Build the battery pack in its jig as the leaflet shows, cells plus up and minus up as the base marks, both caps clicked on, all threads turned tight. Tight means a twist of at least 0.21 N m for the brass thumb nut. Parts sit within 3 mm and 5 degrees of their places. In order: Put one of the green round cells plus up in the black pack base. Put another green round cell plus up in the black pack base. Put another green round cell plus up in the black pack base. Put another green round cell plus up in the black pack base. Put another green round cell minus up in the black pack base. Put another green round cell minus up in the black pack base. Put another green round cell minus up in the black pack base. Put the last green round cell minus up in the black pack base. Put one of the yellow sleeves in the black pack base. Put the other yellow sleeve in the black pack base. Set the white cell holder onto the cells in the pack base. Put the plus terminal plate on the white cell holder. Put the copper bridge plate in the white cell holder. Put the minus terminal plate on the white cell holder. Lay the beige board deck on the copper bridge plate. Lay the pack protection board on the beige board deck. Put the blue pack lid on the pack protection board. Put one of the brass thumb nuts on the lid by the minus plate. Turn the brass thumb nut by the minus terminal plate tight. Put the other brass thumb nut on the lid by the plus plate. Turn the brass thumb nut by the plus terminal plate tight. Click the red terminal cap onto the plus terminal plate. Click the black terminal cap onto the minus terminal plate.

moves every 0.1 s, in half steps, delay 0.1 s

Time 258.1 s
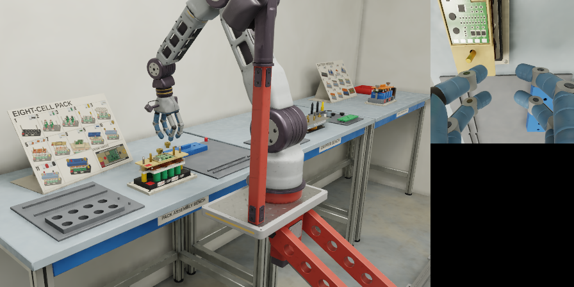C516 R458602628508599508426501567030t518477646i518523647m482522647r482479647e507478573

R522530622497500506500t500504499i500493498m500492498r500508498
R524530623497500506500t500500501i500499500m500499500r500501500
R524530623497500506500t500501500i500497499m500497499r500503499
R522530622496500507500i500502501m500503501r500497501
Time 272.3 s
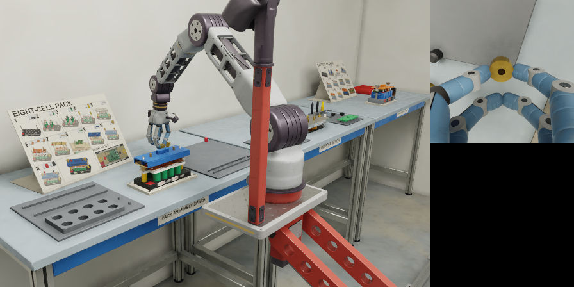C516 R441622669491599505458500409021t518481646i518518646m482506642r482494642e494505606

R541450411499460499500t500524489i500467483m500482490r500518490
R540450410499458499500t500526487i500464480m500479487r500521487
R541450411499458499500t500528486i500461477m500476485r500524485
R541450411499460499500
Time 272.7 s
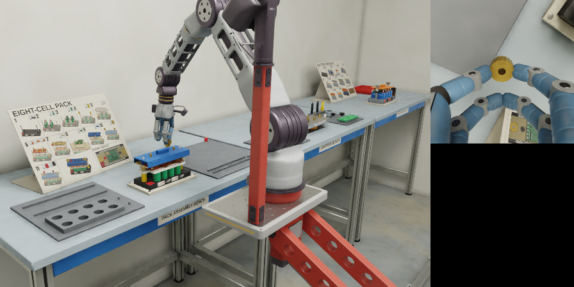C516 R449612651490600502485500401020t518482646i518518646m482505641r482495642e502490593

R541450411500460500500m500477485r500523485
R540450412500460500500i500460477
R538452414497462500500
R536458422497464500500
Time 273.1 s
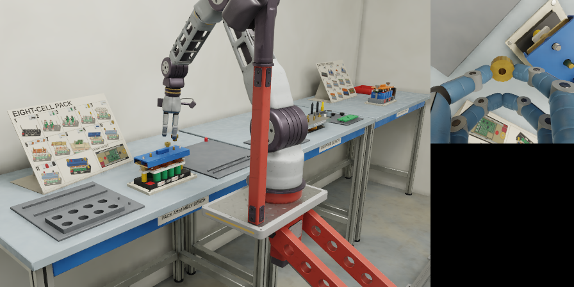C516 R457602632490599500514501401019t518483646i518518646m482505641r482495641e511478578

R528472438500470500500
R520490455500478500500
R511514475499488499500
R506526489
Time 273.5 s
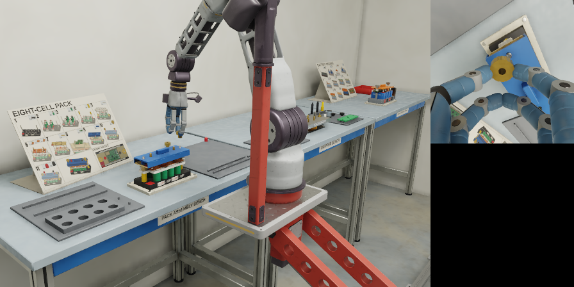C516 R463596619490599498535501406019t518483646i518518646m482505641r482495641e519472568

R500522497
R501508499
hold
hold
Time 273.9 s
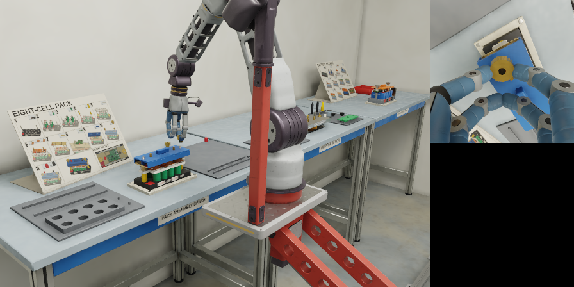C516 R464600617490599497537501407019t518483646i518518646m482505641r482495641e518473569

hold
R497504500499500499500
R496508499
R493510499499500496500
R496510499
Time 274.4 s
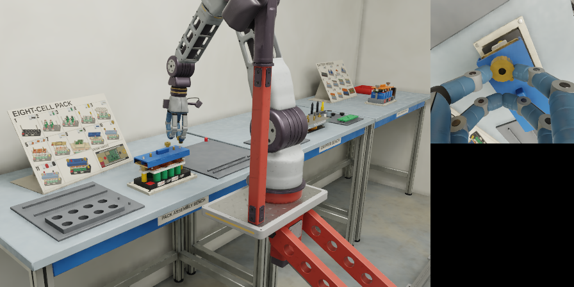C516 R464601617491600496537500407019t518483646i518518646m482505641r482495641e517473570

R496512499
R499510499
R497512500499500499500
R497512500
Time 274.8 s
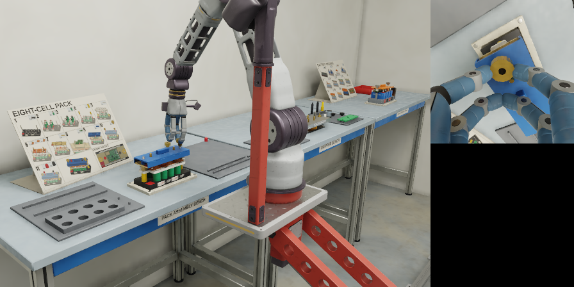C516 R463603617493600496537499407019t518483646i518518646m482505641r482495641e515474571

R499512499
R500498500
hold
hold
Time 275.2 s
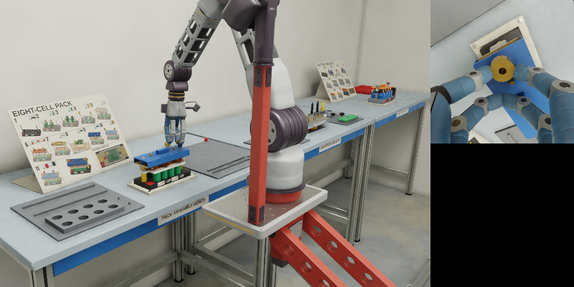C516 R463604617494600495537498407019t518483645i518518646m482505641r482495641e514475572

hold
hold
hold
R499500504500526500500
R499500507500556500500
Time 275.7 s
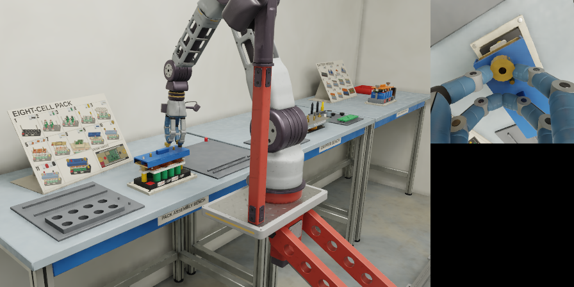C516 R463604617493600495536498407019t518483645i518518646m482505641r482495641e514475572

R500500511500580500500
R501500513501594499500
R503500514501604499500
R507500513500610500500
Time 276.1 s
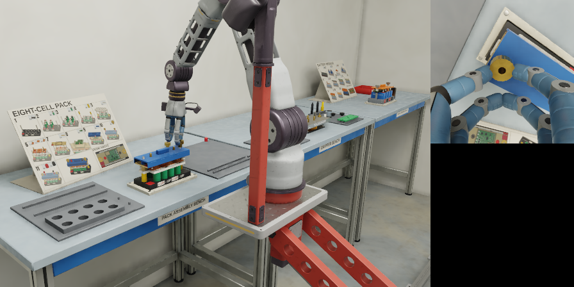C516 R462604620492600500477499403018t518483645i518517646m482505641r482495641e514475572

R510500510500612500500
R511500509501612499500
R511500506501614499500
R513500501503614500500i499463477
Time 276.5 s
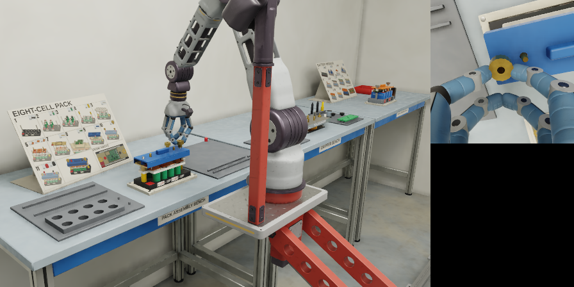C516 R465604623495600507415499448018t518482646i518516646m482505641r482495641e515475571

R513500499501614499500i499464478
R513500496501608499500
R508502494500584500500i499464478
R504500493500558500500i499464478
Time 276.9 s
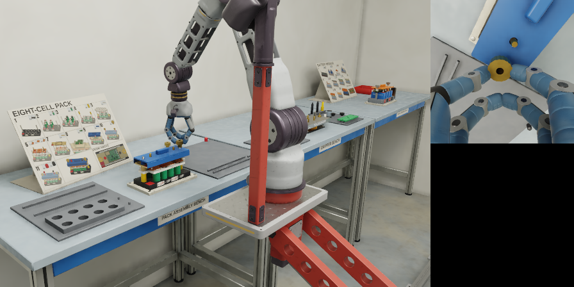C516 R468604623502600510402499522018t517481646i518516646m482505641r482495641e515474571

R501500493500542500500i498464478
R500500492500538500500i498464478
R499502493500538500500i498464478
R497502492500538500500i498464478
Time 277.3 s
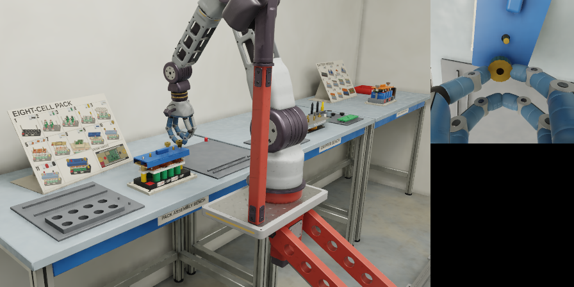C516 R470604623505600509414499551019t517481646i518516646m482505641r482495641e514474571

R497502492500538500500i498464478
R497500492500536500500i498464478
R496502493500534500500i498464478
R494502492500534500500t502528486i498464478
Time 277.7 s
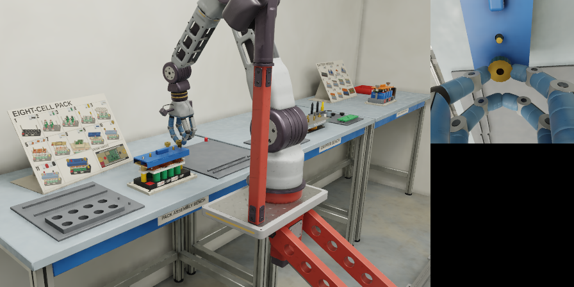C516 R471604622507599507430500571019t517481646i518516646m482505641r482495641e514475571

R494502492500534500500i497464478
R494502492500536500500t501522490i500471485m500482490r500518490
R494502489500548500500t500508497i500489496m500494497r500507497
R494502489500556500500t500499500i500499500m500500501r500500501
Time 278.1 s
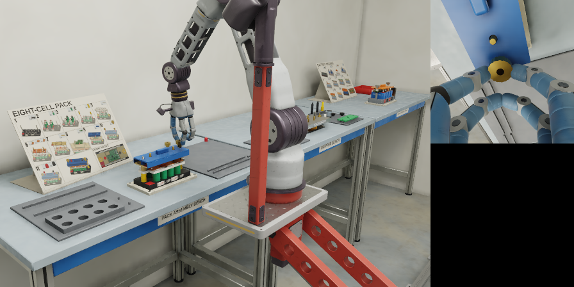C516 R472604621509599505450500587019t517481646i518516646m482505641r482495642e514475571

R493502490501540501500i500499500m500501500r500499500
Rt501499500i500499500
R497500497500502500500i500499499m500500499r500500499
Rt500498500i500501499m500502500r500498500
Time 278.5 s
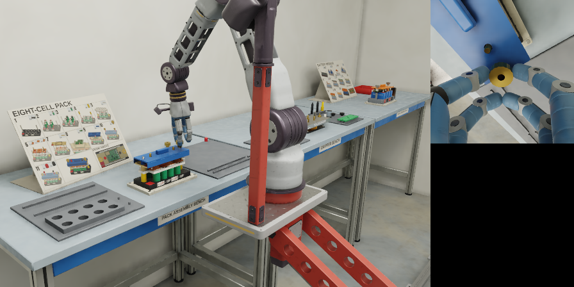C516 R471604619510599504471499596024t517479646i518519647m482507642r482493642e513475571

R500500500t500495500i500505499m500509502r500491502
Rt501495500i500506499m500514503r500487503
Rt501497500i500505500m500514503r500486503
Rt501500500m500510502r500490502
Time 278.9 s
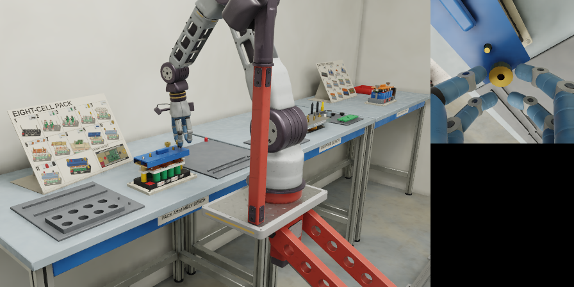C516 R471604619510599503471500596033t517474646i518524646m482516644r482484644e513475571

R501500501i500501501m500506502r500494502
Ri500500501
Rm500502501r500498501
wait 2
R501498501500474500500
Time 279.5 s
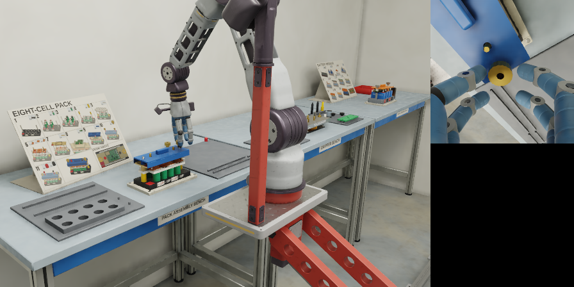C516 R471604620510599503471500596035t518475646i518525647m482524647r482476647e513475571

R504498504499446501500
R501500507499422501500
R496500510500410500500
R490500510500400500500
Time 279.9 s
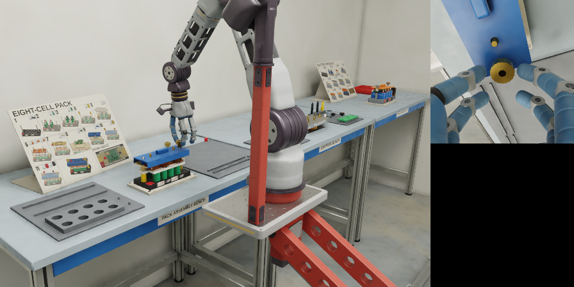C516 R471604621508600506441500581035t518475646i518525647m482525647r482475647e514475571

R489500508500394500500
R487502507500392500500
R484500504500392500500
R484500501500392500500
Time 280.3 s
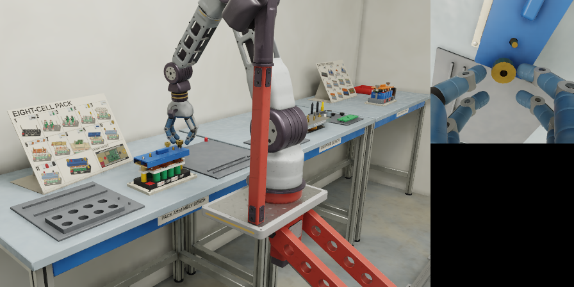C516 R469604623502599510402500520035t518475646i518525647m482525647r482475647e515474570

R484500499499390501500
R486500494499390501500
R487500493500392500500
R489500489500392500500
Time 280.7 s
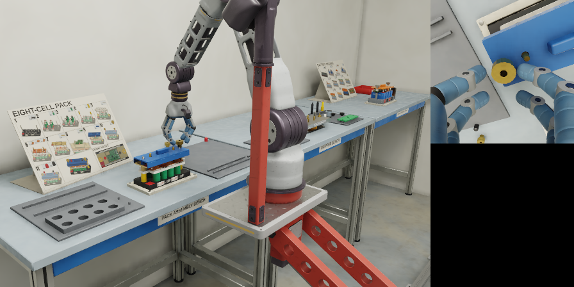C516 R465604622494599508416500445035t518475646i518525647m482525647r482475647e516474570

R490500487499392501500t500501500i500498500m500498500r500502500
R493500487499394501500t500504500i500495500m500495500r500505500
R496500487501400501500t500504500i500495500
R499500487501414501500t500504500i500494500m500495500r500505500
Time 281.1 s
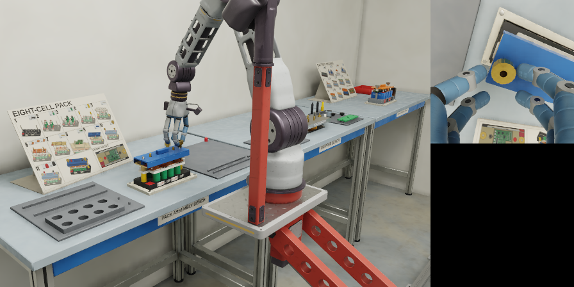C516 R463604620490599502478500403032t518476646i518524647m482523647r482477647e516474571

R501500490500436500500t500504500i500500499m500495500r500505500
R500500500500488500500t500504500
R499500507500542500500t500501500i500495499m500497499r500503499
R501500513500582500500t500507497i500484495m500489495r500512495
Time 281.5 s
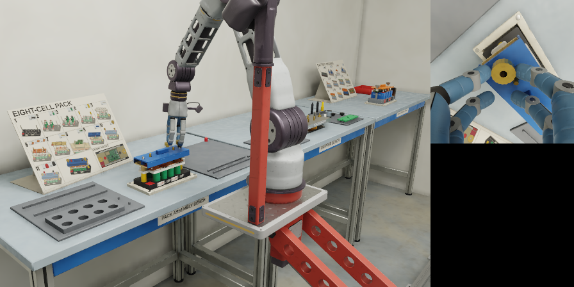C516 R463604618490599498519500402025t518481646i518522647m482517647r482483647e516474571

R503500514500600500500t500514495i500474491m500479491r500521491
R506500514500608500500t500516494i500472489m500479491r500521490
R508500514500610500500t500514494i500474489m500487494r500513494
R510500513500610500500t500512496i500477492m500492497r500508497
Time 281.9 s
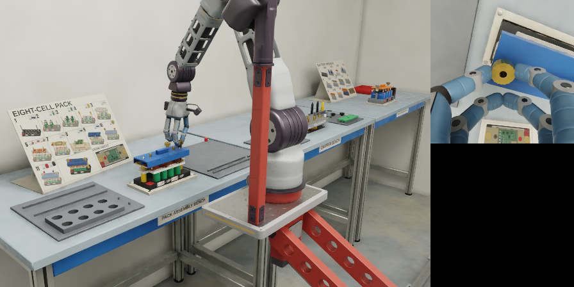C516 R464604620490599504454500411020t518483646i518519646m482506642r482494642e516474571

R513498510501610499500t500510496i500480493m500495498r500505498
R516498507501610499500t500508497i500482494m500497499r500504499
R516500504500610500500t500507498i500484495m500498500r500502500
R517500503500612500500t500506498i500487496m500501501r500500501
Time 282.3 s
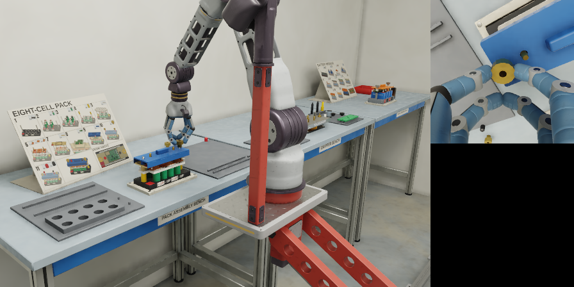C516 R466604622496599510405500470021t518483646i518519647m482506642r482494643e515474570

R517500497500618497500t500505498i500488496m500502500r500499500
R517500494500620497500t500504499i500490497m500503501r500498501
R516500490500622500500t500503499i500492498m500503501r500496501
R513500487500622500500r500497501
